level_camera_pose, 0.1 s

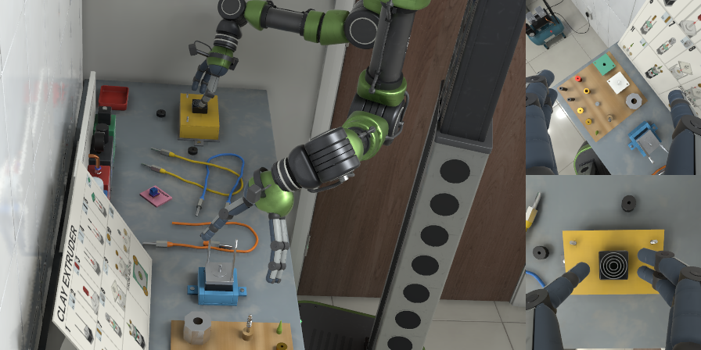R -23 1188 1889, -34 94 -3, -15 -3 99, 55, tips 0 -37 145, 12 36 146, -12 36 147. L 79 996 1087, -34 83 -44, -80 0 61, 126, tips 0 75 145, 12 -74 147, -12 -74 147. Base. Camera 1281, 7 60 80, 99 -12 0
R494797722466594497485497599055t500500500i500500500m500500500 L520749522466583456420500561126t500500500i500500500m500500500 B500500500

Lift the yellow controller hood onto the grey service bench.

R495802722466594497492500600056
